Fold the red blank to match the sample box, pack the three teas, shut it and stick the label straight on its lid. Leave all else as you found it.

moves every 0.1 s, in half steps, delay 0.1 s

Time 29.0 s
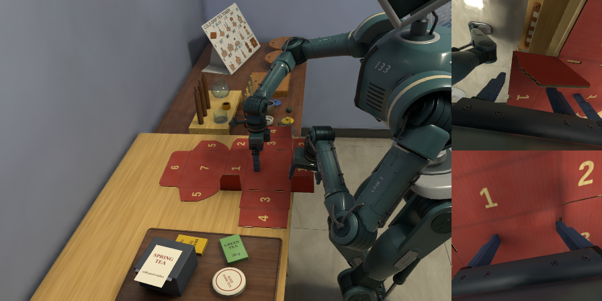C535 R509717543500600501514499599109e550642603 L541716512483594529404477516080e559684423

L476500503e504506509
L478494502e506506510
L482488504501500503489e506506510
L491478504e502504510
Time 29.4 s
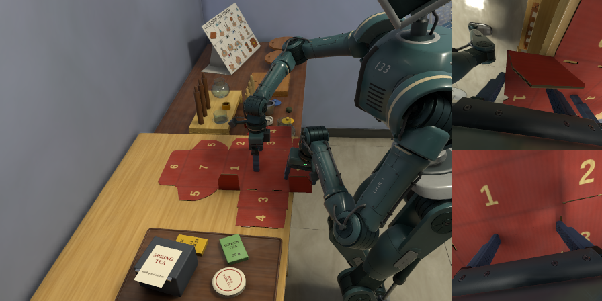C535 R509717543499600501514499599109e550642603 L539715511484595528404479517081e560685424

L494466503501498503477
L488458505
L483454507503498504484
L478456507
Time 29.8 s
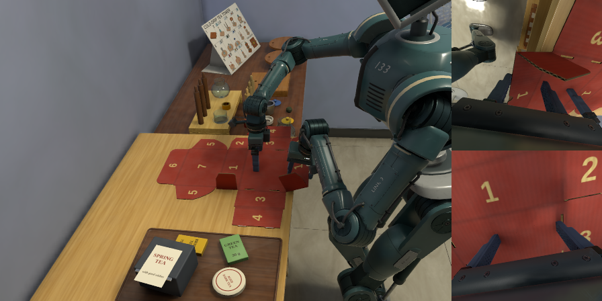C535 R509717543499600501514499599109e550642603 L539707511484595528404479518050e558684427

L470460509504496502484
L469468508
L464476508501498503483
L471498508500500496500
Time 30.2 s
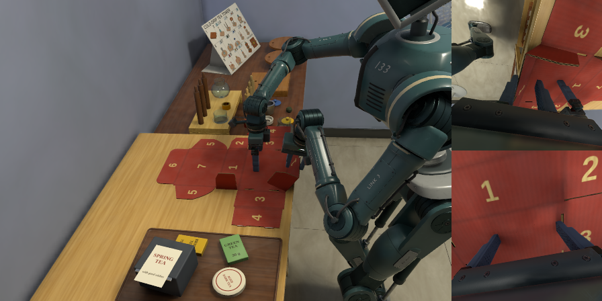C535 R509717543499600501514499599109e550642603 L534700513484594529404479517025e554682430

L482520504498498486487
L488532501497498480500e496498503
L491532500496498478496
L493524501497498485500
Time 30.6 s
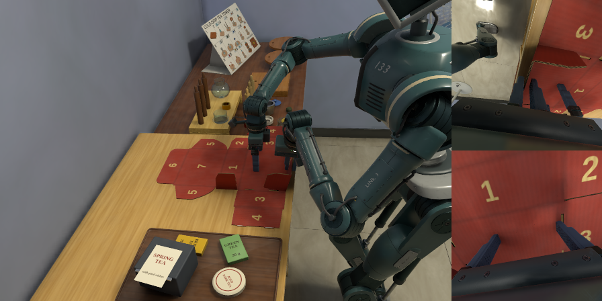C535 R509717543499600501514499599109e550642603 L532705513497596527402492517009e553682431

L497514501499500493500
L497508501
hold
L496504498499498502495
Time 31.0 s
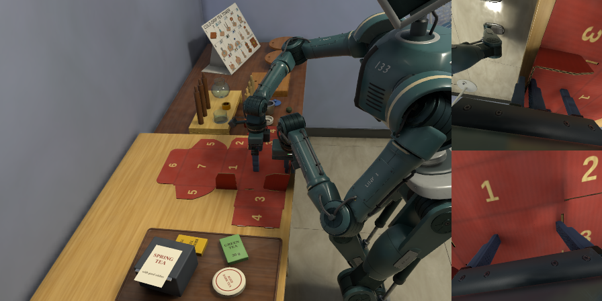C535 R509717543499600501514499599109e550642603 L532706513500596527402495517009e553682432

L496504498500498500495
L504506497497500496500
hold
hold
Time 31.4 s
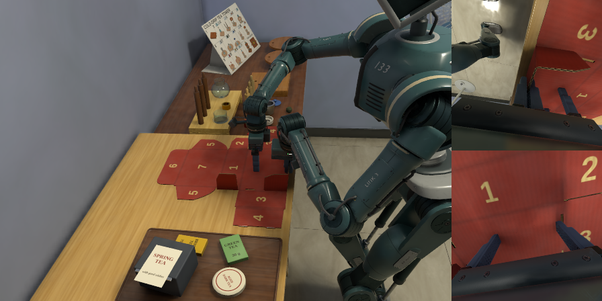C535 R509717543499600501514499599109e550642603 L531706514498596527402493517003e553682432

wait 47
L501510498498498495497
L498514499
L494518499
L494522499497498496504
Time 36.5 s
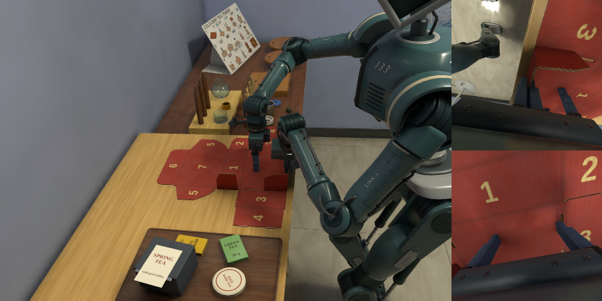C535 R509717543499600501514499599109e550642603 L530706514498596527402493518003e553682432

L494522499
hold
hold
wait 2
R508476502499500497460
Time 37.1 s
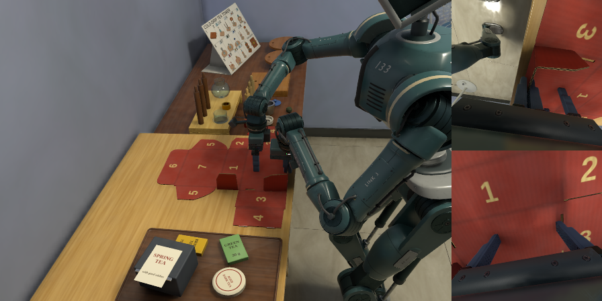C535 R509717543499600501514499599109e550643603 L530706514499596527402494518003e553682432

R512434506497500496460
R519404515497502501460e516452535
R535406525500502500460
R546414533500504500460
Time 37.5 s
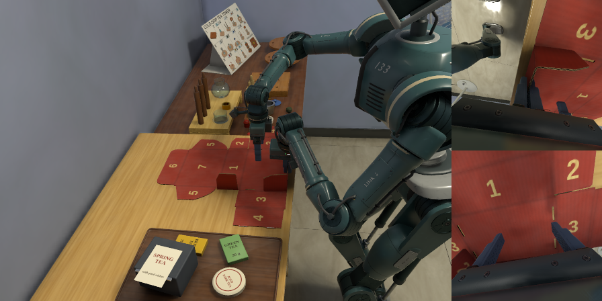C535 R513703545500600501515500599084e553635610 L530706514500596527402494518003e553682432

R554426539500504500460
R566452546499502502460
R576478553500500504460
R583496557502500505460
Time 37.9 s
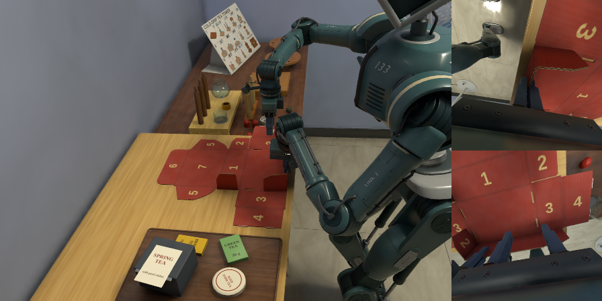C535 R526689554498600500517500599048e565629621 L530706514500596527402494518003e553682432

R580502555503500504460
R550504535502500501465
R516502513
hold
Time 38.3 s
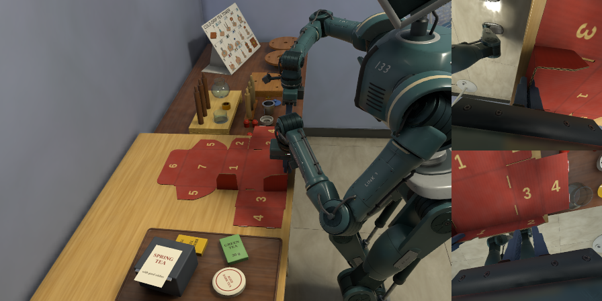C535 R540689563494600501517500599012e578628628 L530706514499596527402494518003e553682432

hold
hold
hold
R497504501
R496504503
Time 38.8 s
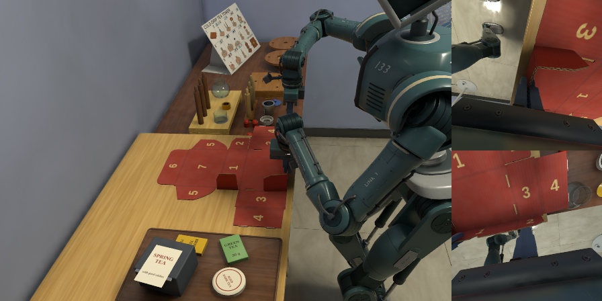C535 R539689563495600501517499599000e578628628 L530706514500596527402494518003e553682432

hold
hold
hold
R538516513
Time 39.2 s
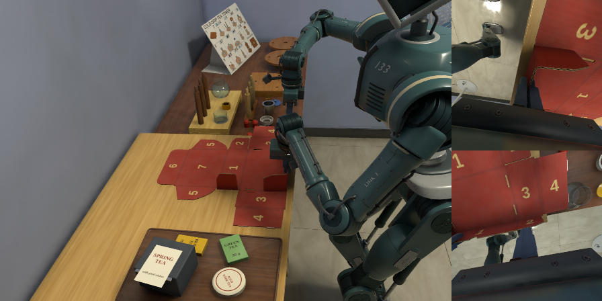C535 R539689563495600501517499599000e578628628 L530706514500596527402494518003e553682432

R570536525
R557566525
R518588518e517516502
R479582518
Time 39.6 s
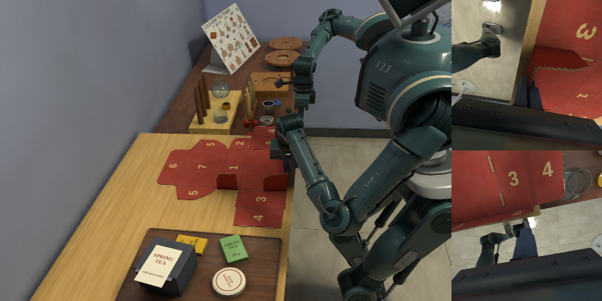C535 R549702567495600501517500599000e587631631 L530706514499596527402494518003e553682432

R456556520
R439526513
R430504504
R429496486
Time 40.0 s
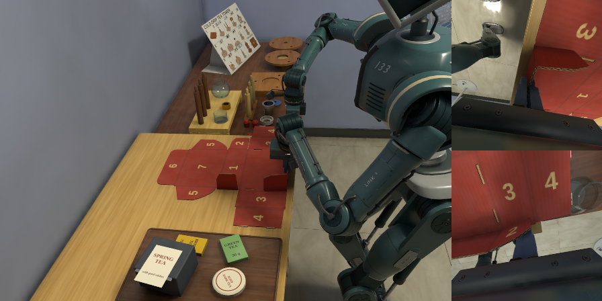C535 R539709570495600501517500599000e582633629 L530706514499596527402494517003e553682432

R433496468
R449498451 L499522497498500499500
R465500441e438510463
R483502433e444510464
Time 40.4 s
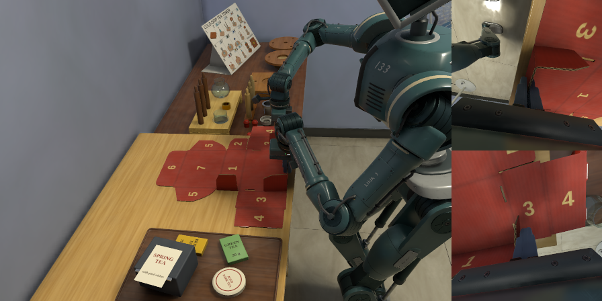C535 R528708561495600501517499599000e569636622 L530706514499596527402494517003e553682432

R502502431e451512464
R524504436
R536500449
R514468482
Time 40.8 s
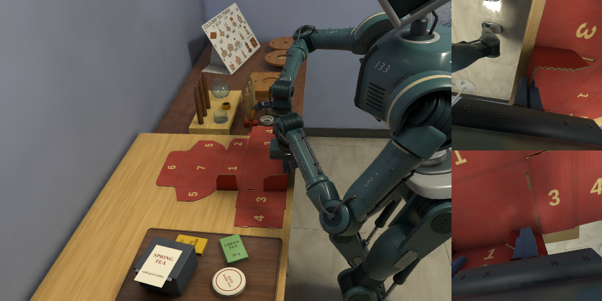C535 R531708548495600502517499599000e561638616 L530706514499596527402494517003e553682432

R483434520
R470416545
R472424549
R483452534
